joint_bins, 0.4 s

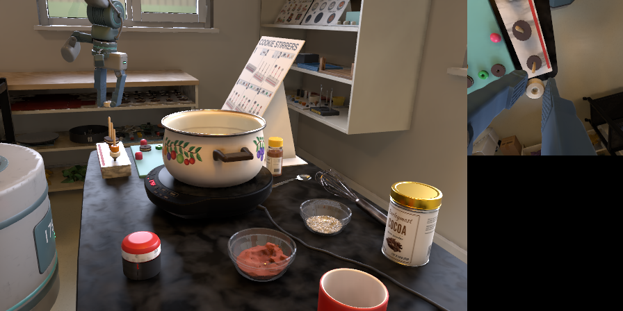R joints -61 34 100 10 46 -7, 276 503 163, -10 6 -99, -87 49 12, 27. Torso joints 146. Base. Camera 284 -710 397, 29 90 -32, 95 -30 2

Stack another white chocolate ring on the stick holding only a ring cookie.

129 129 133 129 122 126 62 128 128 128 128
